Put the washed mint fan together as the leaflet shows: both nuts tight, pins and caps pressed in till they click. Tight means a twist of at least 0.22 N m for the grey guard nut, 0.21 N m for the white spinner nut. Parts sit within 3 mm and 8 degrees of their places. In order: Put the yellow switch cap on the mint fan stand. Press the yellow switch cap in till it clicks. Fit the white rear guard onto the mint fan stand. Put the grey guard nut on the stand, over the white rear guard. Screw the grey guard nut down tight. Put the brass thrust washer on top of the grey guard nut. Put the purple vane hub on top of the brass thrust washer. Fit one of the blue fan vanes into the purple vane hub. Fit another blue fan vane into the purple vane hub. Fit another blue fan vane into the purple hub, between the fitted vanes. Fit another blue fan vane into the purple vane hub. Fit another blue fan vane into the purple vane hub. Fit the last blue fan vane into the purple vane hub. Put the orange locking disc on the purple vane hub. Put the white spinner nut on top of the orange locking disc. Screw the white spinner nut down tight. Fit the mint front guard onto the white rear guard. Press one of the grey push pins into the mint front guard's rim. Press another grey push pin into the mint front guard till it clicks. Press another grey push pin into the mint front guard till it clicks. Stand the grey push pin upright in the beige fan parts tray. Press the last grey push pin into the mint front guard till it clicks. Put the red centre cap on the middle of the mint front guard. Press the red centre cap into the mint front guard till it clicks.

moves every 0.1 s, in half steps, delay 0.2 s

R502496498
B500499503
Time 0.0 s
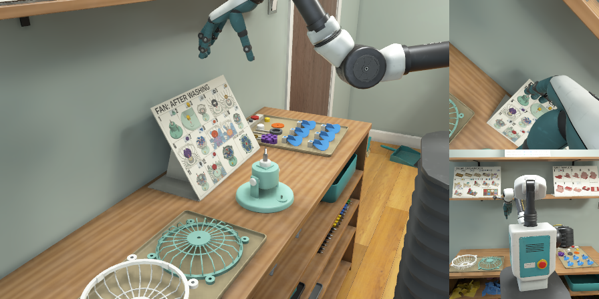C524 R502546488500600500408500539096t515488623i521606624m504606625r487607622l472604602e580554489

B498495510
B497489520
B496483530
R506496503 B495478540
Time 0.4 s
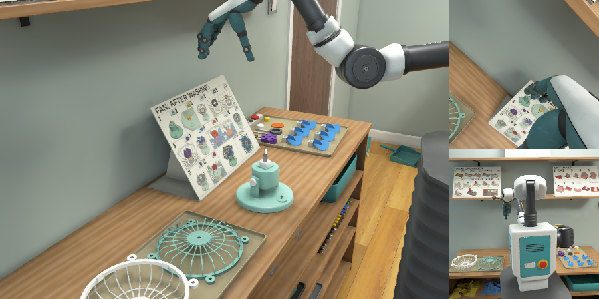C524 R502546483500600500407500536096t515488623i521606624m504606625r487607622l472604602e580554488

B493473549
B492469557
B492465565
B491462571
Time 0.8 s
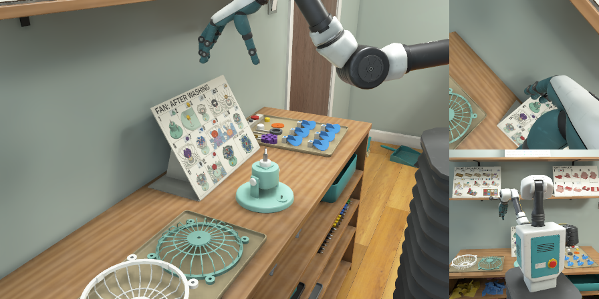C524 R505546471500600500402500521096t515488623i521606624m504606625r487607622l472604602e581554488

R502498500 B491459576
B490457580
B490456581
B490455583
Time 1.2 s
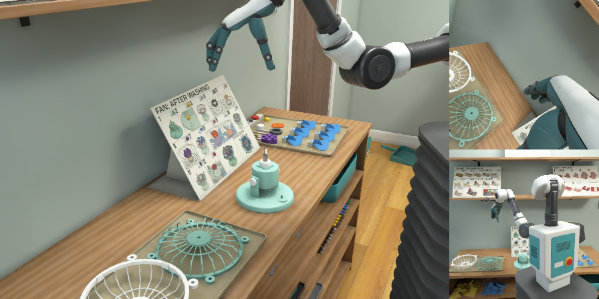C524 R511546456500600500400500502096t515488623i521606624m504606625r487607622l472604602e583554486

B491455583
B491456581
B491457578
B491459575
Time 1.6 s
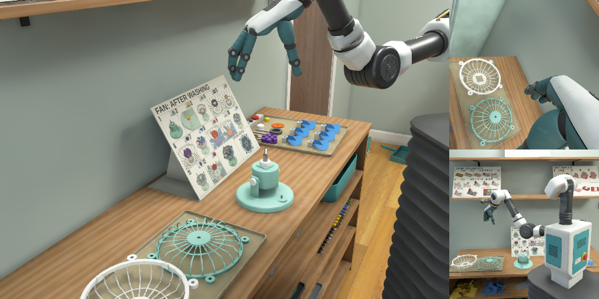C524 R523546439500600500402500478096t515488623i521606624m504606625r487607622l472604602e586554486

B491463569
B492467562
B493470555
B494475547
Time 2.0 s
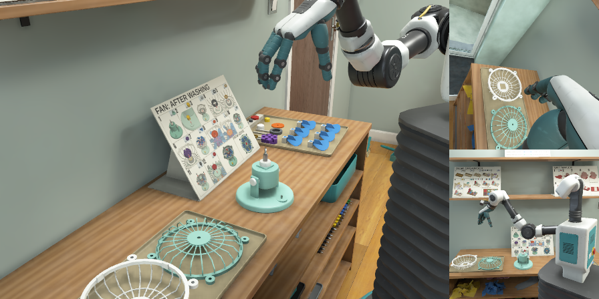C524 R538546426500600500410500456096t515488623i521606624m504606625r487607622l472604602e588554486

B495480538
B496485529
B497490519
hold
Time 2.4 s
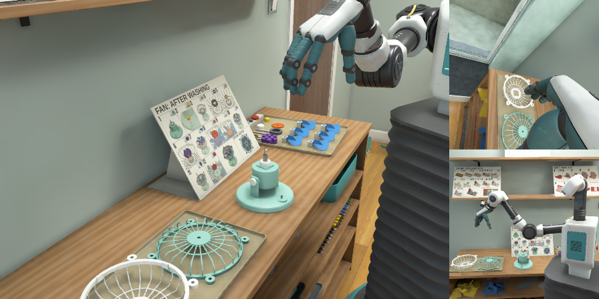C524 R545546421500600500415500447096t515488623i521606624m504606625r487607622l472604602e589554486

hold
hold
hold
hold
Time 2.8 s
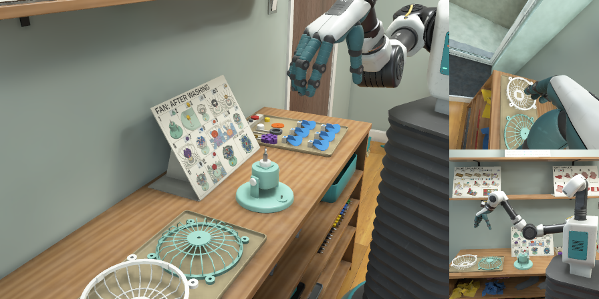C524 R546546421500600500415500447096t515488623i521606624m504606625r487607622l472604602e590554486

hold
hold
hold
hold
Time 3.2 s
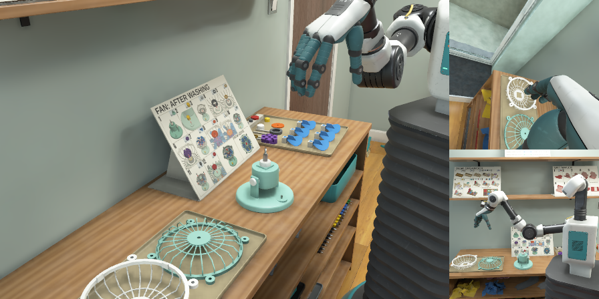C524 R546546421501600500415500447096t515488623i521606624m504606625r487607622l472604602e590554486

R504494501
R504482501e500484502
R504466501e501466504
R504450501e501450504
R504444501e499442506
R502448500e499446506
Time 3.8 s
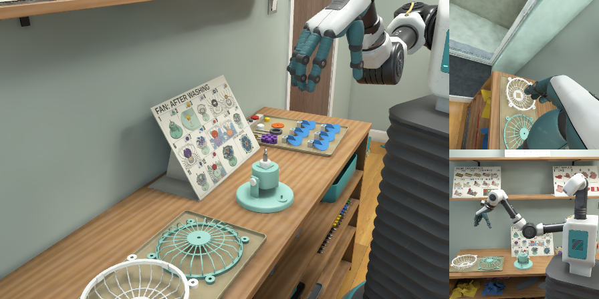C524 R546539421500600500415500447096t515488623i521606624m504606625r487607622l472604602e590548486

R502450500e501448504
R502456498e501454504
R502460498e502458502
R502462500e502462502
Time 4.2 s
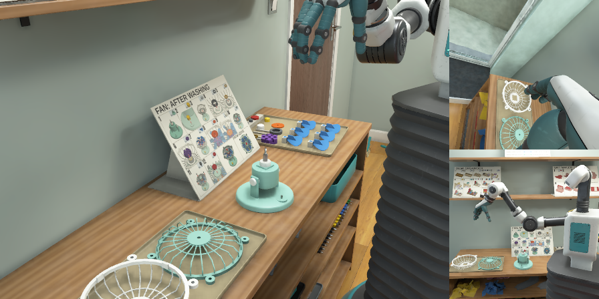C524 R546529421500600500415500447096t515488623i521606624m504606625r487607622l472604602e590536487

R502456500e502456502
R502456500e502456502
R502466498e504464501
R502478498
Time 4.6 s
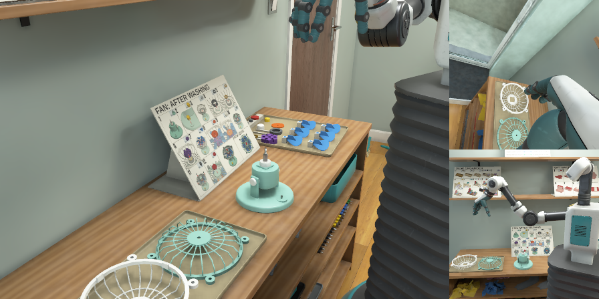C524 R546522421500600500415500447096t515488623i521606624m504606625r487607622l472604602e590527488

hold
R504500501
R504496501
hold
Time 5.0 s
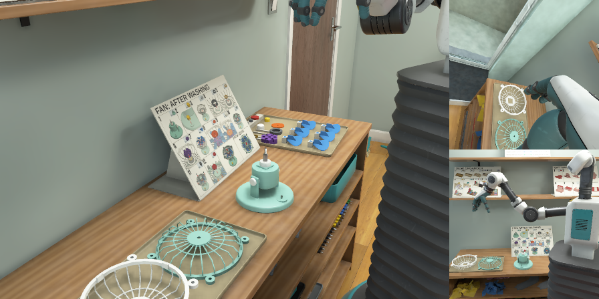C524 R546519421501600500415501447096t515488623i521606624m504606625r487607622l472604602e590525488

hold
hold
R502498502
R497500504502502500500
R491506506502506500500
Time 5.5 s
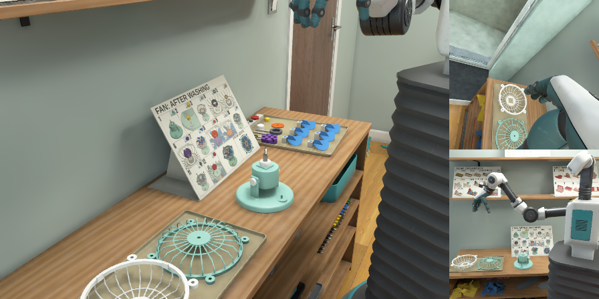C524 R546518421500600500415500447096t515488623i521606624m504606625r487607622l472604602e590525488

R486510511504508501500
R481514515506510501500
R478518518506512501500
R474522521506514501500
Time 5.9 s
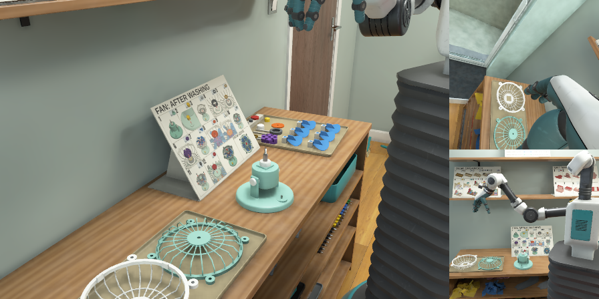C524 R543521423500600502413501450096t515488623i521606624m504606625r487607622l472604602e589526488

R468526527507518503500
R463530532509520504500
R460534537511520504500
R457536543514522503500
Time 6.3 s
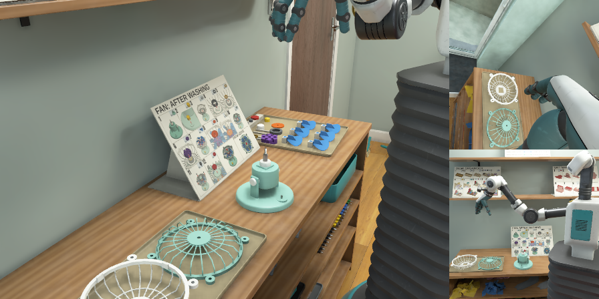C524 R537526428500600507408502461096t515488623i521606624m504606625r487607622l472604602e588529490

R456538547515524505500
R453542552515528505500
R452546560517528505500
R453546566519530508500
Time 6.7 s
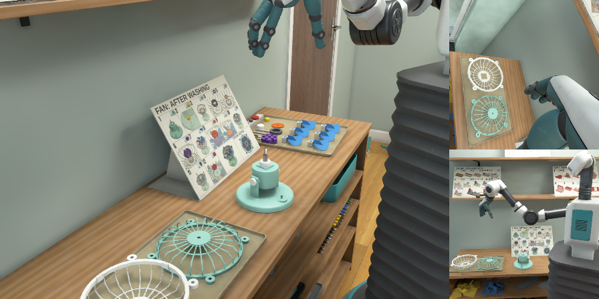C524 R527535438499599517403503477096t515488623i521606624m504606625r487607622l472604602e586532492

R452546572521530508500
R452546580523532508500
R455546587524534511500
R458546594526534511500
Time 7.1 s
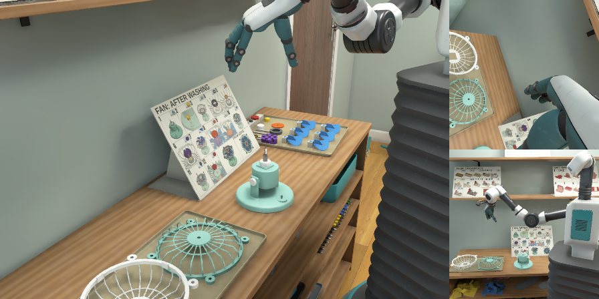C524 R515546455500595532400500502096t515488623i521606624m504606625r487607622l472604602e584538496

R461542598528534512500
R464540605530536514500
R469538610532536514500
R472532615535536517500
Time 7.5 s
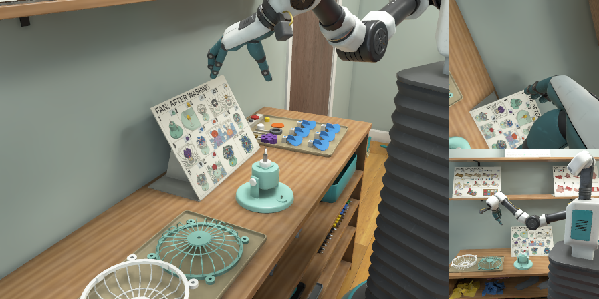C524 R507555474503588547403491523096t515488623i521606624m504606625r487607622l472604602e582544501

R477526618537536517500
R485520621539534518500
R491512620541532518500
R497504620545532521500
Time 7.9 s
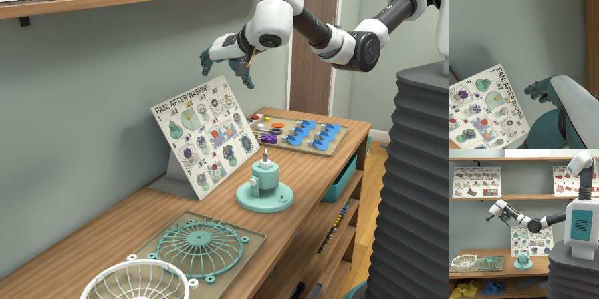C524 R501562503510572569416469544096t515488623i521606624m504606625r487607622l472604602e580552508

R503498615548530524500
R506490609550528526500
R509484602552522528500
R509476589555512533500
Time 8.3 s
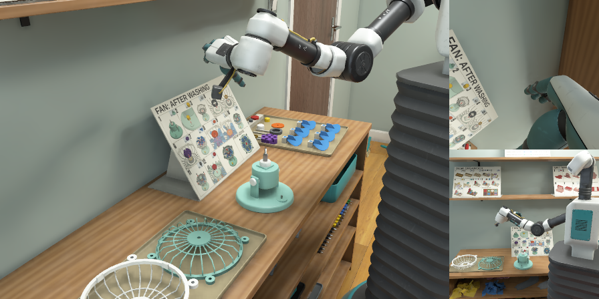C524 R501561528517548586433441546096t515488623i521606624m504606625r487607622l472604602e580559516

R511474571558498538500
R507470546559480542500
R506470520557464542500
R509470496556452537500
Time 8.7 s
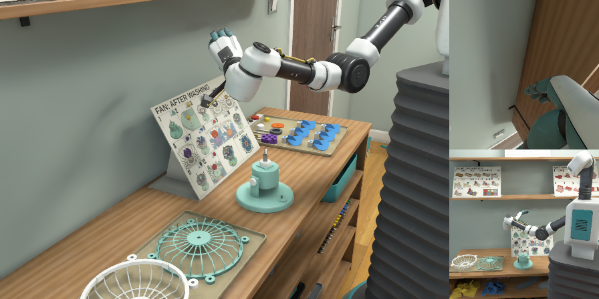C524 R502556543512519597451416522096t515488623i521606624m504606625r487607622l472604602e585571525

R514472478553444531500
R521470465550440524500
R529468457548438517500
R538466450543440510500
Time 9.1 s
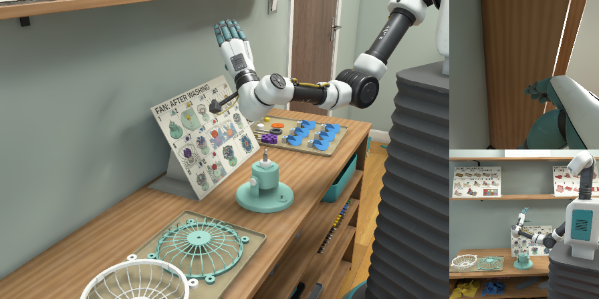C524 R503548540473474593478408468096t515488623i521606624m504606625r487607622l472604602e598585534

R545468446540440506500
R542474443535442499500
R526484438529442489500
R505496430522442480500
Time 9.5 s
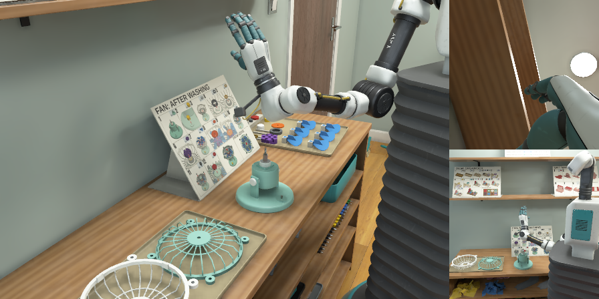C524 R508542530444452567499419441096t515488623i521606624m504606625r487607622l472604602e613593544

R486508426513442472500
R472518423507442465500
R466526420502442458500
R468534421499446453500
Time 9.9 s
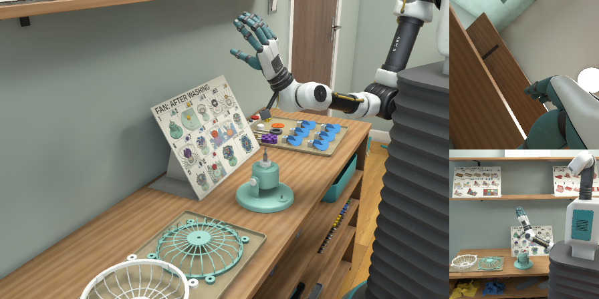C524 R506544512413459527513427433096t515488623i521606624m504606625r487607622l472604602e618595546

R474538424496450448500
R481542429494452446500
R490546435492456444500
R497548440493462442500
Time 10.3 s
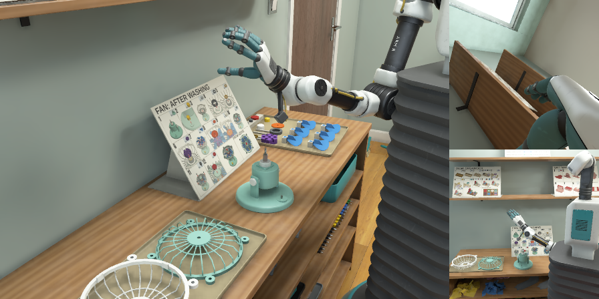C524 R499552498401489498510422439096t515488623i521606624m504606625r487607622l472604602e616594545

R502550447492466437500
R509550455492472437500
R515550462494476438500
R521548467494482438500
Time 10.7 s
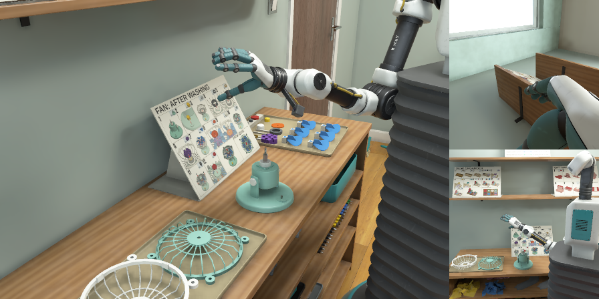C524 R499565485409530472491418444096t515488623i521606624m504606625r487607622l472604602e614593542

R525548474494486436500
R528548481494490436500
R531542488496496436500
R534540492496500436500
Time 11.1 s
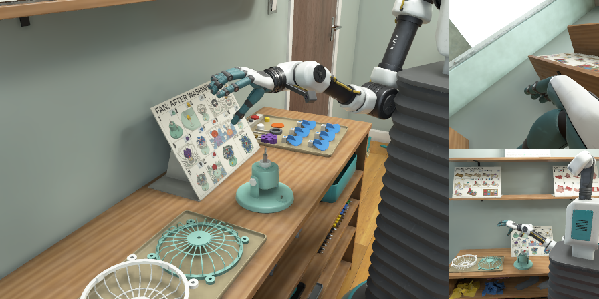C524 R504579478439567459457428445096t515488623i521606624m504606625r487607622l472604602e612592540

R537536497498504438500
R538534501499506441500
R540528506501510443500
R541526510503514443500
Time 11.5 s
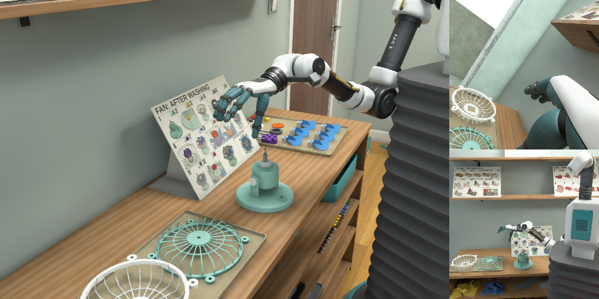C524 R513588477473586458429452448096t515488623i521606624m504606625r487607622l472604602e609591538

R540522512504516446500
R540518516506518448500
R539516522509522451500
R535516529511526453500
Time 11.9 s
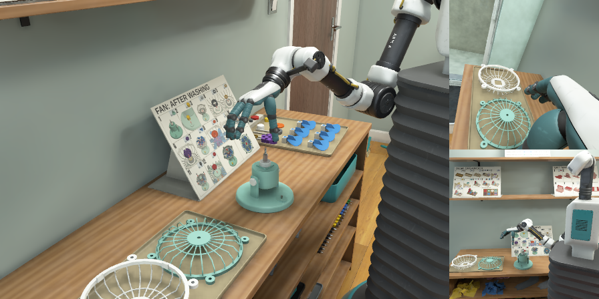C524 R522594480504592460411485457096t515488623i521606624m504606625r487607622l472604602e608589536

R527516538515534456500
R515516550520542461500
R504514562524550468500
R495512568528554479500
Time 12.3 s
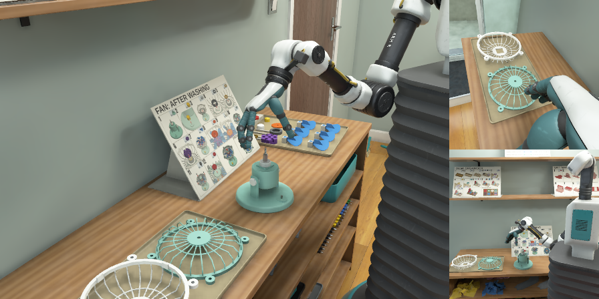C524 R528598488524590465404519481096t515488623i521606624m504606625r487607622l472604602e605588535

R489508569527552489500
R486504564525548495500
R486500562525544499500
R487496557522540500500
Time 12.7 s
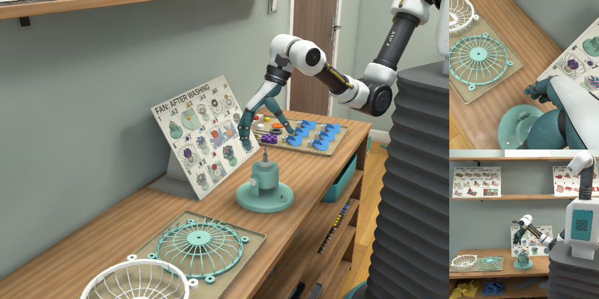C524 R526601501524593471406530517096t515488623i521606624m504606625r487607622l472604602e604587535

R490494553522538504500
R493492549520536504500
R497490546517534505500
R498488542517532505500
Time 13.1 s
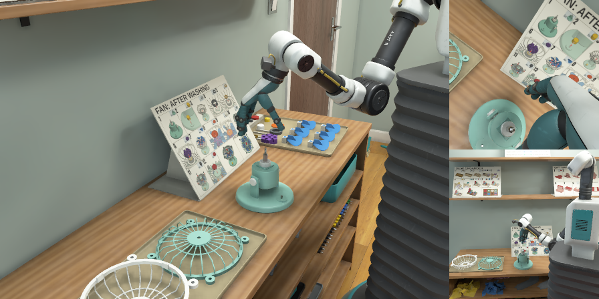C524 R523601515515597481417523551096t515488623i521606624m504606625r487607622l472604602e602587535

R499488538515530505500
R499486535515528507500
R500486531513524507500
R503486527511522506500
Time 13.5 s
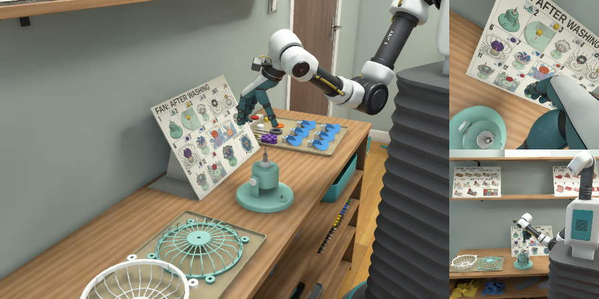C524 R522599524508599489430513570096t515488623i521606624m504606625r487607622l472604602e601586536

R504488523511518506500
R502488521509516506500
R503490517507514505500
R503488515507512503500
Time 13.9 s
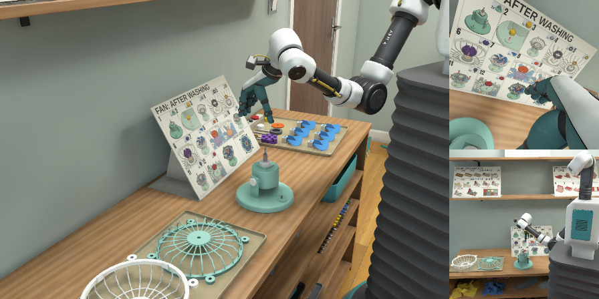C524 R522597529503600496440505580096t515488623i521606624m504606625r487607622l472604602e601586536

R504492511506510503500
R503492507504508503500
hold
hold
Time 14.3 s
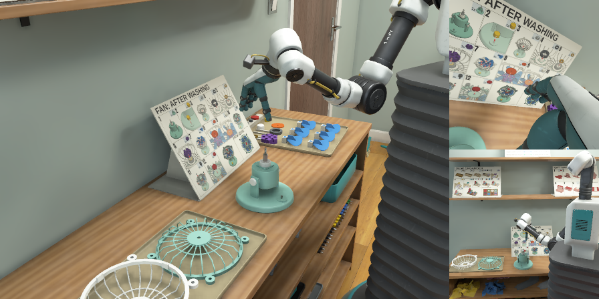C524 R522596532500600499447501585096t515488623i521606624m504606625r487607622l472604602e600586536

hold
hold
R504496501
R506494499
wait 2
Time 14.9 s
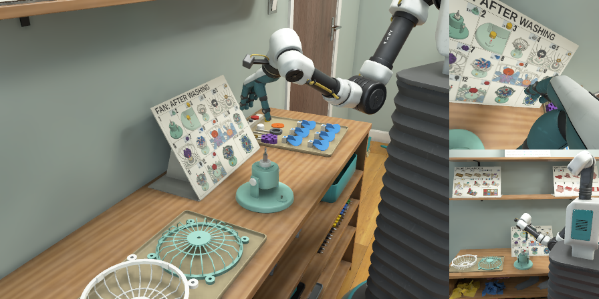C524 R522595532500600500447500585096t515488623i521606624m504606625r487607622l472604602e600586536

hold
Rm500499500
Ri498500500m500485500r500492501l500499501
Ri496500500m500453485r500462496l502480507
Ri495500500m501446465r502438471l505448498
Rm502461454r502449450l507439471
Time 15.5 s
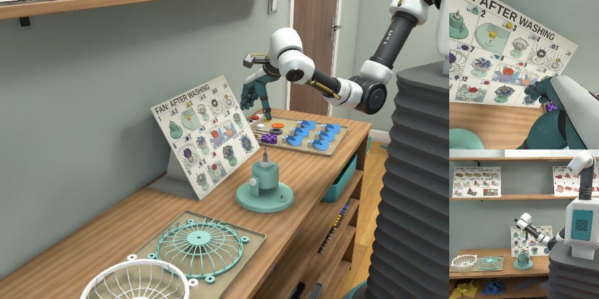C524 R522595532500600500447500585091t515488623i519606624m504583623r487591623l472598605e601586536

Ri498500500m502484466r503477453l505462452
Rl502489465
Rl500501484
Rm500500499r500500498
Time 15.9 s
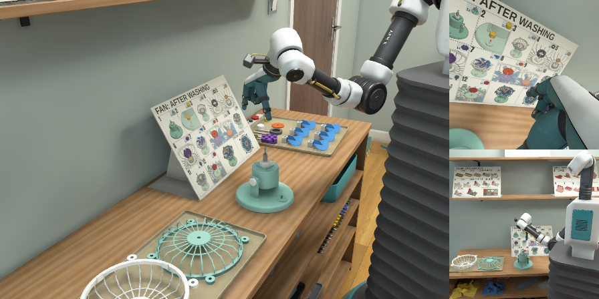C524 R522595532500600500447500585072t515488623i515605624m506544577r490540571l479538568e600586536

R502504511t500511501i500489501r500500499l500500497
R503518529i500489502
R504536554500502500500t500514501i500486501
R506550576t500512500i500487500
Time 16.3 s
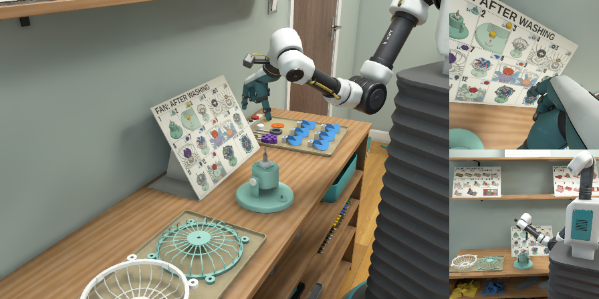C524 R522597534500600500447500585058t515497624i515596625m506543574r490540566l478539560e601587539

R507562591500502500500t500513500i500489500
R507568599502504502500t500512500i500489500
R511566600502510502500t500511500i500488500
R519564605500514500500t500510500i500490500
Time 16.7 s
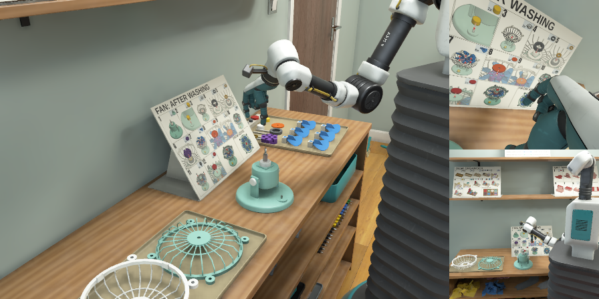C524 R523608550501600500448501586038t515510624i515583626m506543575r490540566l478539559e605591559

R522558606500518500500t500507500
R524552608500522500500t501507499i501490498m500500499r500500499
R527544613500524500500t500502500i500499500m500500499
R526534617500520500500t500508498i500491498m500500499r500500499l501500499
